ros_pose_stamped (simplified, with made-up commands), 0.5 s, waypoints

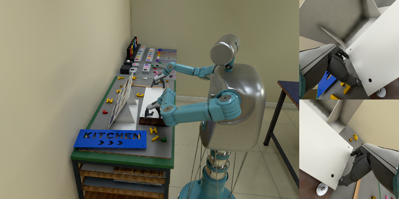R 515 -538 903, 0 -1 -100, 100 10 0, 63, tips 11 -4 124, 15 104 124, 6 44 74. L 472 -95 900, -1 1 -100, -99 -12 1, 58, tips 15 6 123, 15 -92 127, 7 -43 74. Base. Camera 227 1220 1820, 17 -85 -50, -98 -21 2
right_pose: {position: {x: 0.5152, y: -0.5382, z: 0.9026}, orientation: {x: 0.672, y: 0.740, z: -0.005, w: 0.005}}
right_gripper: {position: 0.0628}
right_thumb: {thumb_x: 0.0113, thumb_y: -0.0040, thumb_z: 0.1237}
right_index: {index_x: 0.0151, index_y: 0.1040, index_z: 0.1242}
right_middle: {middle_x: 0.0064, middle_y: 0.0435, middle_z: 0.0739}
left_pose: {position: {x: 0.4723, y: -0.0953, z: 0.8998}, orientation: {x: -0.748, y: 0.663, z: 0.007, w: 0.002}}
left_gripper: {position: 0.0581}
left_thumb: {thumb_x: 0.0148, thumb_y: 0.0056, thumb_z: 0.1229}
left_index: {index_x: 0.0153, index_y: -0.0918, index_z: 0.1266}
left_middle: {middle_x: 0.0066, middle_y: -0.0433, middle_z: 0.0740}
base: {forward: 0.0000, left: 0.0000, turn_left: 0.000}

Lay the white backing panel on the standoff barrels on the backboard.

right_pose: {position: {x: 0.4902, y: -0.5372, z: 0.8969}, orientation: {x: 0.677, y: 0.736, z: -0.001, w: -0.007}}
right_gripper: {position: 0.0644}
right_thumb: {thumb_x: 0.0197, thumb_y: -0.0045, thumb_z: 0.1235}
right_index: {index_x: 0.0183, index_y: 0.1090, index_z: 0.1222}
right_middle: {middle_x: 0.0063, middle_y: 0.0431, middle_z: 0.0735}
left_pose: {position: {x: 0.4511, y: -0.1058, z: 0.9015}, orientation: {x: -0.740, y: 0.673, z: 0.007, w: 0.001}}
left_gripper: {position: 0.0431}
left_thumb: {thumb_x: 0.0196, thumb_y: 0.0044, thumb_z: 0.1231}
left_index: {index_x: 0.0187, index_y: -0.0864, index_z: 0.1275}
left_middle: {middle_x: 0.0066, middle_y: -0.0441, middle_z: 0.0734}
base: {forward: 0.0001, left: 0.0004, turn_left: 0.000}
